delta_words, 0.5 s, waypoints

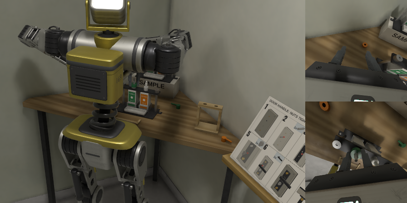R -65 707 1591, 0 100 1, 94 0 34, 30. L -271 710 1606, 7 62 78, 100 0 -9, 60. Base. Camera 848, 2 45 89, 100 -5 0

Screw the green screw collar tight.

R right 0 cw 59 close 30 L right 0 B500500500
